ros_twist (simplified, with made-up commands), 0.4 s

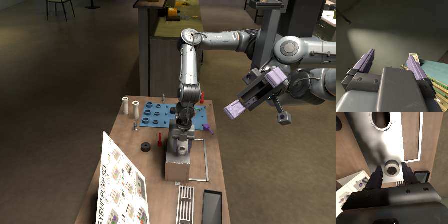R 431 54 927, 0 -1 -100, -98 21 0, 53. L 434 585 1490, 64 74 22, 55 -25 -80, 94. Base. Camera 671 1030 1748, -14 -84 -53, -99 15 3

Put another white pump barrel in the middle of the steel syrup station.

right_twist: {linear: {x: 0.003, y: -0.012, z: 0.037}, angular: {x: 0.00, y: 0.00, z: 0.00}}
right_gripper: {position: 0.053}
left_twist: {linear: {x: 0.000, y: 0.000, z: 0.000}, angular: {x: 0.00, y: 0.00, z: 0.00}}
left_gripper: {position: 0.094}
cmd_vel: {linear: {x: 0.000, y: 0.000}, angular: {z: 0.000}}
